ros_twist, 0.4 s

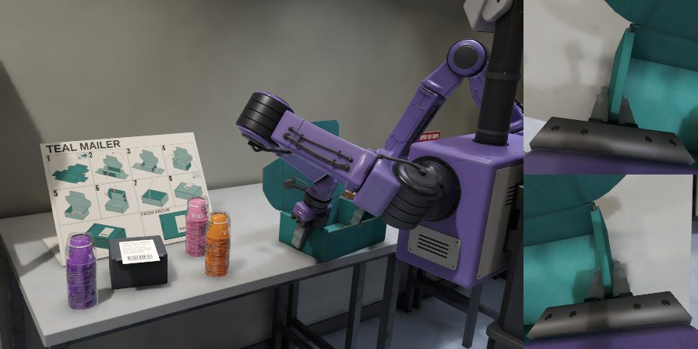R 459 -136 831, 36 0 -93, 3 -100 1, 13. L 452 108 826, 33 1 -94, 3 -100 0, 14. Base. Camera -429 1008 1347, 73 -63 -26, -64 -77 5

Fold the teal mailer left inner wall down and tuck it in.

right_twist: {linear: {x: 0.000, y: -0.002, z: 0.000}, angular: {x: 0.00, y: 0.00, z: 0.00}}
right_gripper: {position: 0.000}
left_twist: {linear: {x: 0.003, y: -0.001, z: -0.006}, angular: {x: 0.00, y: 0.00, z: 0.00}}
left_gripper: {position: 0.012}
cmd_vel: {linear: {x: 0.000, y: 0.000}, angular: {z: 0.000}}
